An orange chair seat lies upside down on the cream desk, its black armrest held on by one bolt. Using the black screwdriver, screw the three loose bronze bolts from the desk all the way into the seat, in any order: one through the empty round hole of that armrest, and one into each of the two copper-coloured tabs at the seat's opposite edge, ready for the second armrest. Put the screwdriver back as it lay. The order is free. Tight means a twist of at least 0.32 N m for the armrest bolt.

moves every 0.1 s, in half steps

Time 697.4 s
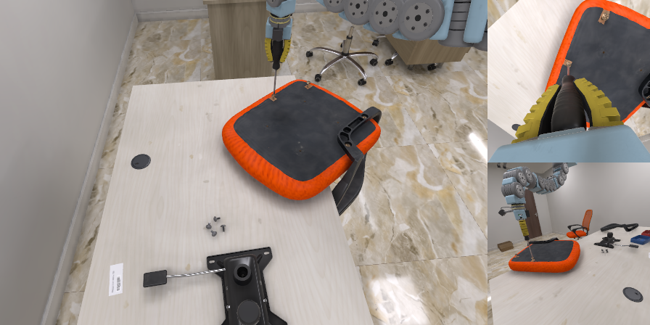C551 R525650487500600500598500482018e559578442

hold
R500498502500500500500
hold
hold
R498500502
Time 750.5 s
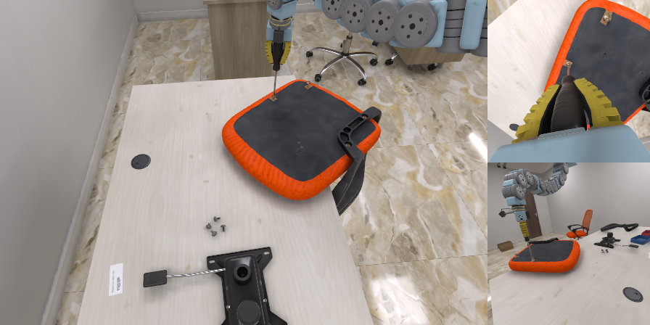C551 R526652487499600500599501484018e559581441

R500508500500508498500
R500504500500546498500
R502504498500586500500
R502504498500606500500
R500504498500610500500
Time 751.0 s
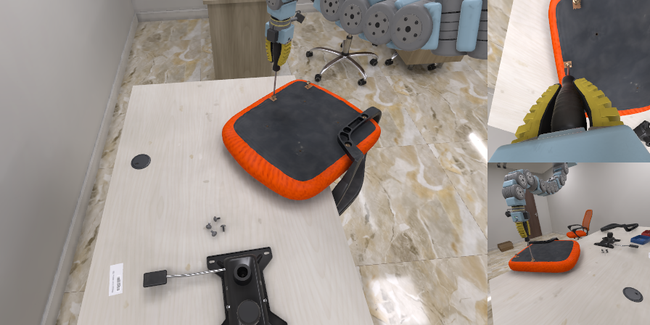C551 R526653487500600500568500427018e558582440

R500504498500610500500
R502504498500608500500
R502504498498610500500
R502504498498610500500
R502504498500610500500
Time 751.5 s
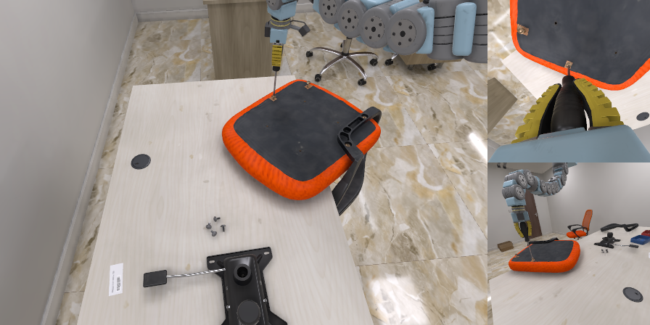C551 R526653487499600500472500404018e557583440

R500504498500610498500
R502504498498592500500
R502504498498564500500
R502504498500544500500
R500504498500536498500
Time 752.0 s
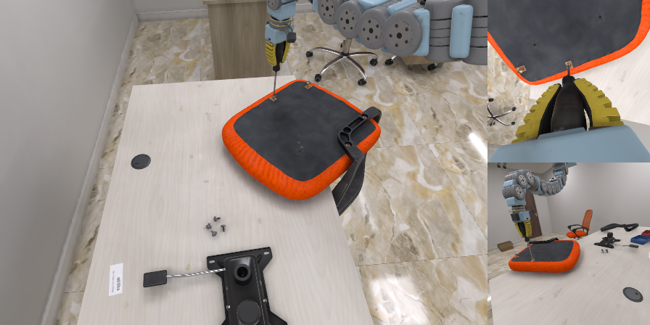C551 R526653487500600500418500443018e557583439

R502504498500536500500
R502504498500536500500
R502504498500546500500
R500504498500574500500
R502504498500598500500
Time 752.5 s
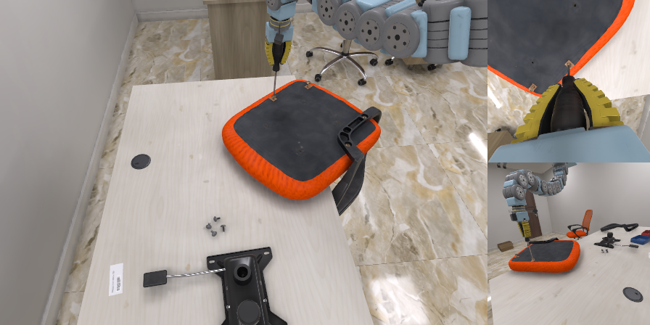C551 R526653487500600500400500494018e556583439

R502504500498608500500
R502504500500610500500
R502504498500608500500
R502504498500608500500
R502504498500608498500e487486495
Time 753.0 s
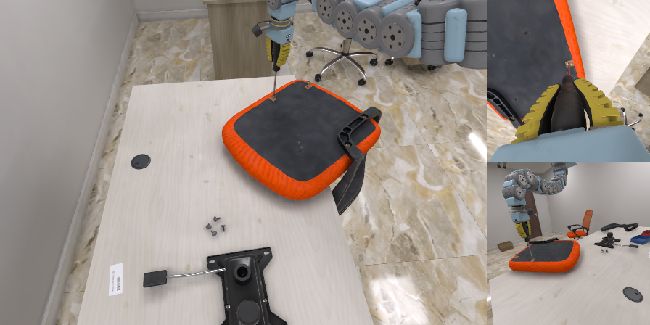C551 R526653487499600500444500583018e556582439

R502504498500608498500
R502504498500612500500
R502504498500610500500e473462495
R500504498500574498500
R497504494502528496500
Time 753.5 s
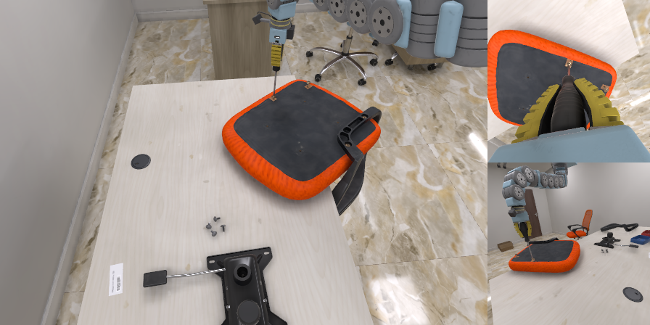C551 R526653487499600500527500596018e551574438

R502504496
hold
R502504500498498500500
R502500498498488500500
R502496498500476498500
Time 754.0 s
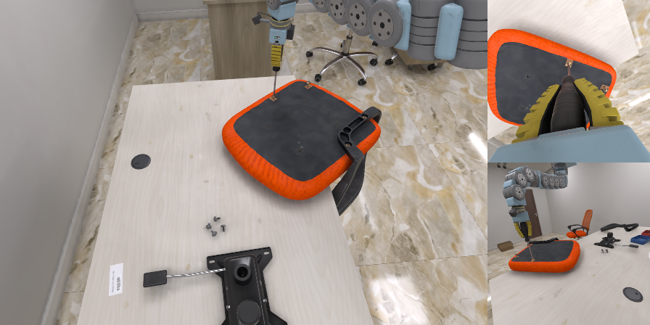C551 R526653487500600500522500598018e551574437

R500494498500480498500
R500492502498488500500
R502494502498460500500
R500498502500416500500
R498502500500394500500
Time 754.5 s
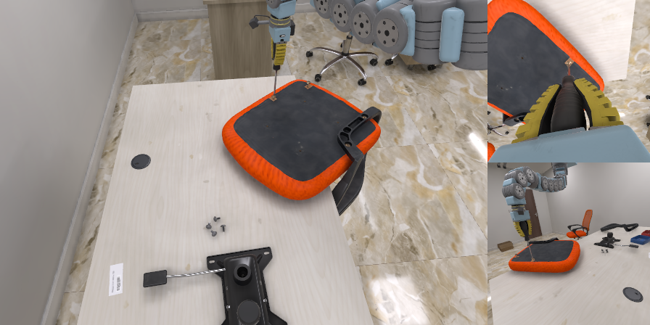C551 R526652487501600500473500596018e553577438

R500500500500390500500
R498498502500390502500
R500500502498390502500
R500502502498392500500
R500500500500394500500
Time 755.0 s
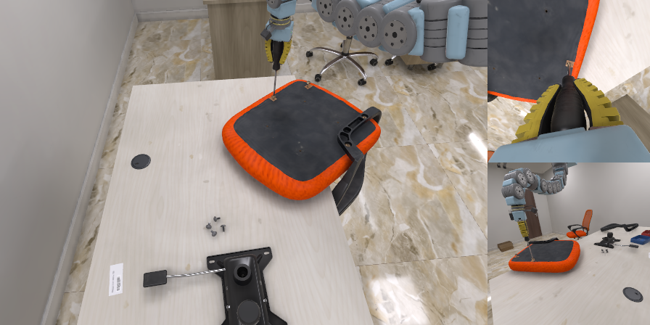C551 R526652488500600500403500524018e555581439

R500500500500394500500
R500502500500394500500
R500498502500396500500
R500498500500396500500
R500500500500394500500
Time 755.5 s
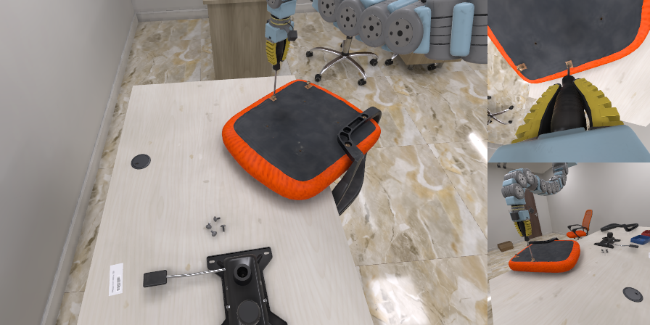C551 R526652488500600500422500438018e556581440

R500500500500394500500
R500500500500396500500
R498498502500394500500
R500498502500394500500
R500500500500394500500
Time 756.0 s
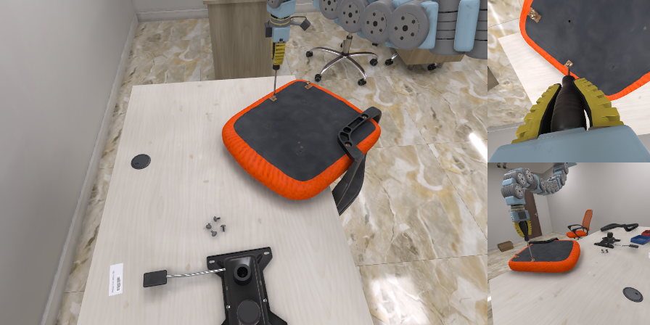C551 R526652488500600500522500403018e557581441

R502502500500394500500
R500500500500392500500
R500498502500392500500
R498500500500390502500e506498501
R498500502500402502500
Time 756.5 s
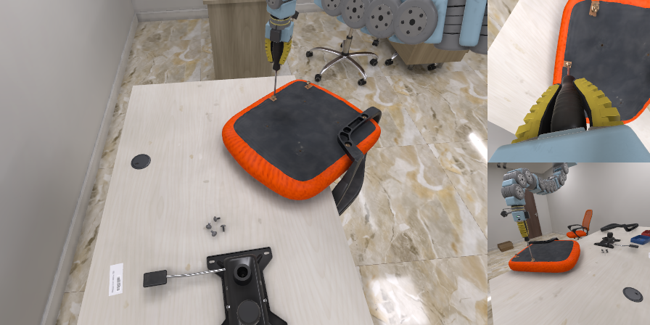C551 R526652488500600500592500461018e558579442

R498500500500446502500
R500500500500484500500
R502500500
hold
hold
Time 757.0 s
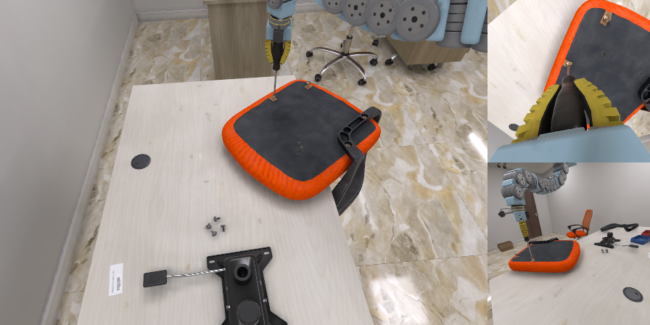C551 R526652488500600500599500485018e559579442

hold
R498502500
hold
R500504498
hold
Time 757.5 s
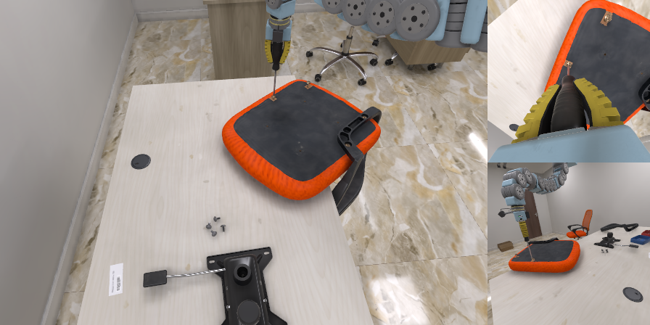C551 R525652488500600500599500484018e558578442

R502504498500500500500
hold
hold
R500502498
R502502496
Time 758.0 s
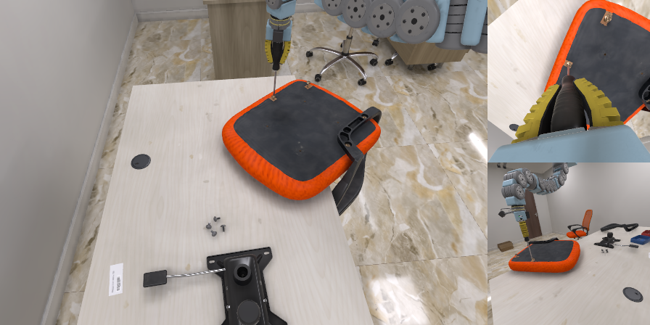C551 R525652488500600500599500484018e559579442

hold
R500502498
hold
R500504498
hold
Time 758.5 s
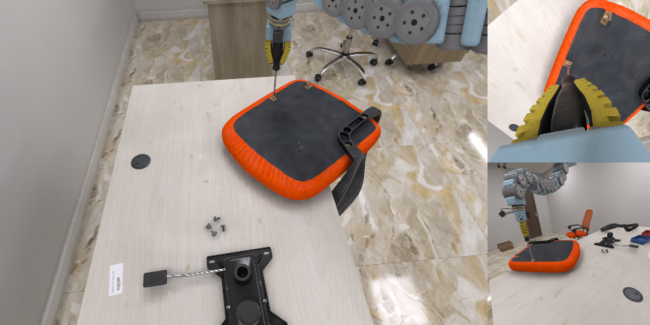C551 R525652487500600500599500484018e559580441

hold
hold
R500502498
R498502500
hold
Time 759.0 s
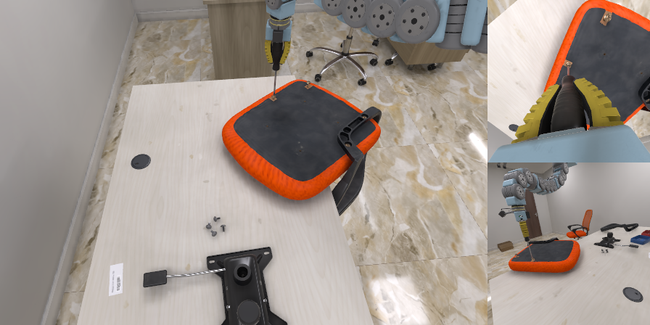C551 R525652488501600500599499484018e558579441

R498502500
hold
hold
R500504498
hold
hold
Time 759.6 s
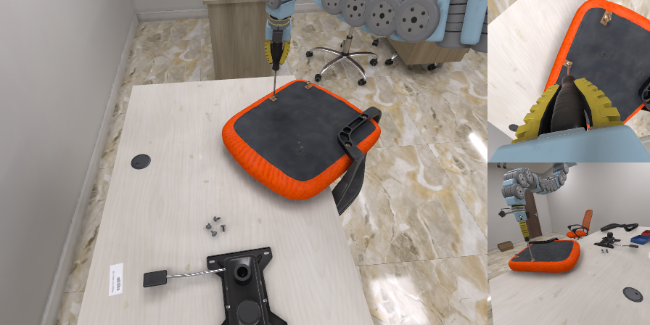C551 R525652488501600500599500484018e558579442

R500502500
R502502500
R502502498
hold
hold
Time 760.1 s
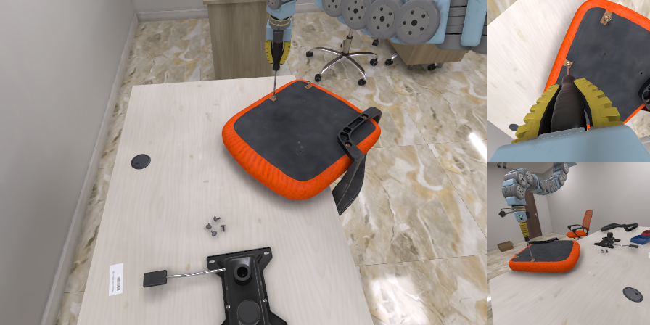C551 R525652487500600500599500484018e559580441

R500504498
hold
hold
hold
R500502498
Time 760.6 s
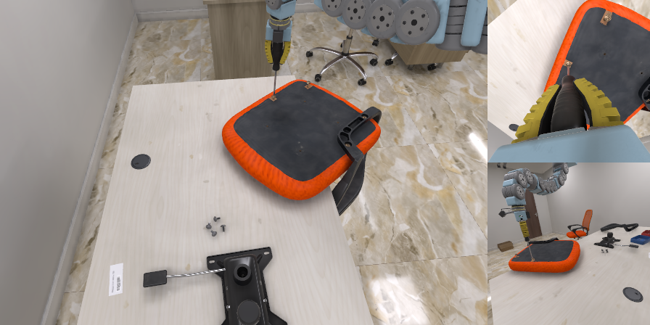C551 R525652487500600500599500484018e559580441

R500500498
R500500500
R500500502
hold
hold
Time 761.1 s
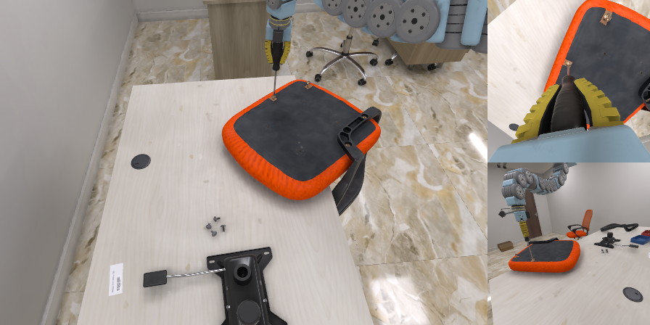C551 R525652487500600500599500484018e559579442

hold
R500502502
hold
R500502502
hold
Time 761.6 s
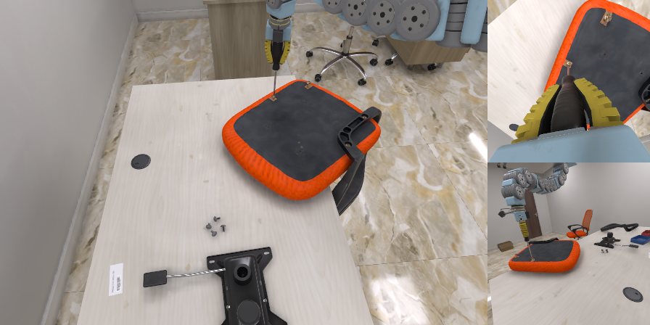C551 R525652488500600500599500484018e558578442

R500504500
hold
hold
R502502498
R502502496
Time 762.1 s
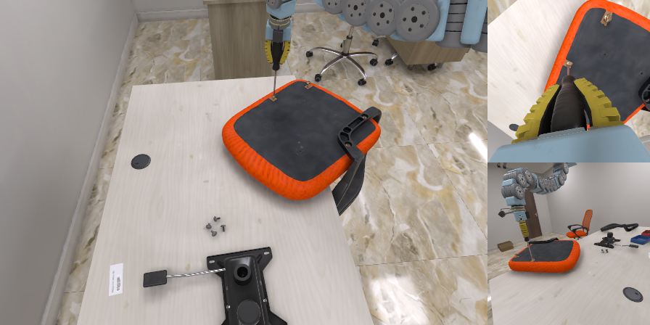C551 R525652488500600500599500484018e559579442

hold
R500502498
R500502498
R500504498
hold
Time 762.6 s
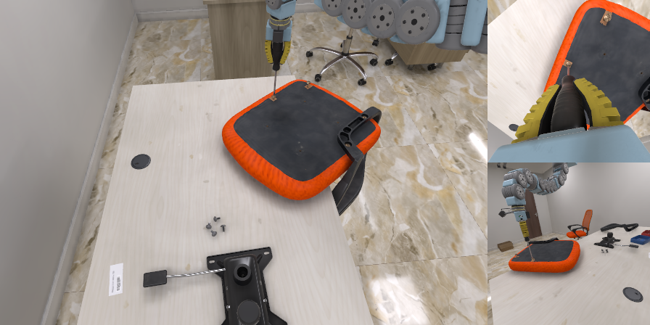C551 R525652487500600500599500484018e559580441

hold
hold
R500502500
R498502500
hold
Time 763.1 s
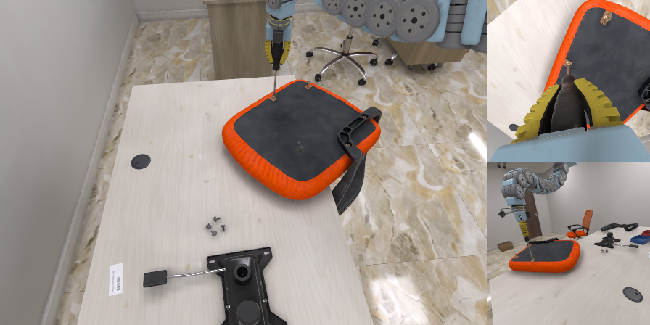C551 R525652487500600500599500484018e558579442

R498502500
hold
R498504500
hold
hold
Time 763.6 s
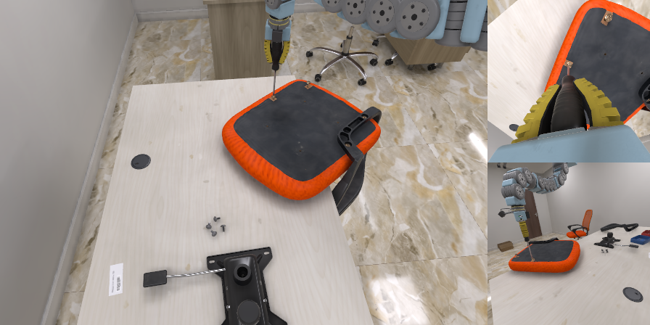C551 R525652488500600500599500484018e558578442

hold
R502500498
hold
hold
R500500502
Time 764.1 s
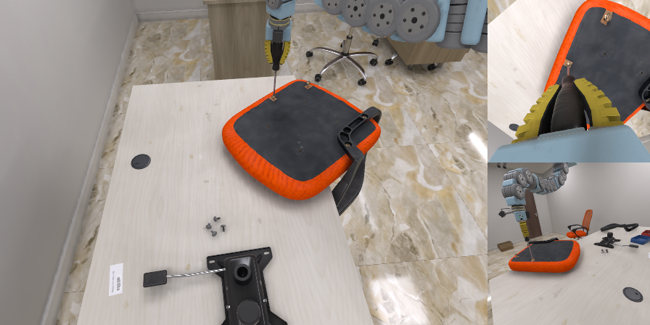C551 R525652487500600500599500484018e558579442

hold
R502500500
hold
hold
hold
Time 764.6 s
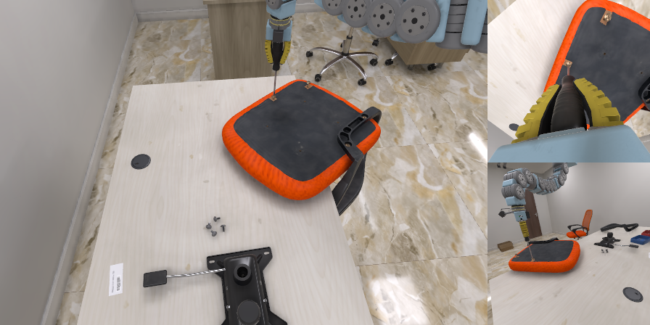C551 R525652487500600500599500484018e559579442

R500502502
hold
R500502502
R500502500
hold
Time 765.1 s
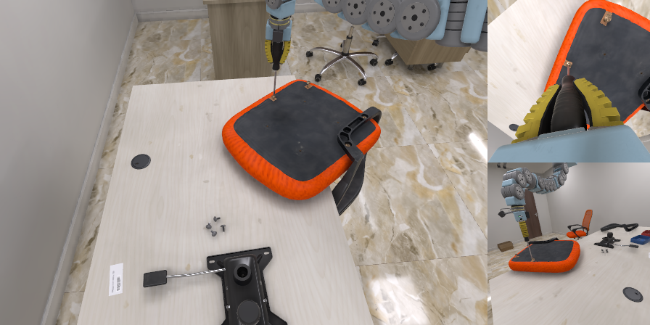C551 R525652488500600500599500484018e558578442

R500504500
hold
hold
R502502498
R502502496
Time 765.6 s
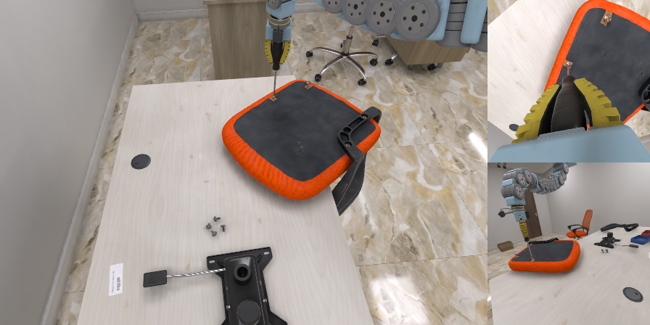C551 R525652488500600500599500484018e558578442

hold
R498502498
R498502498
hold
hold
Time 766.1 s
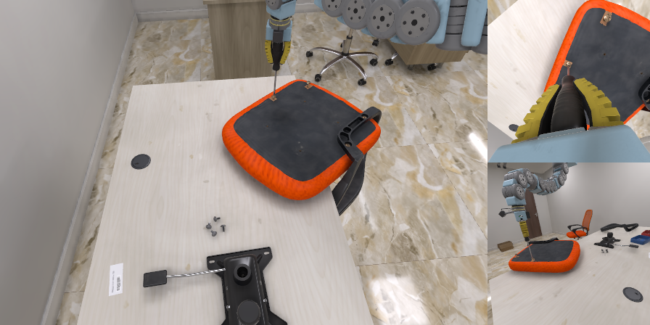C551 R525652487500600500599500484018e559580441

hold
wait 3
R498502498
hold
hold
hold
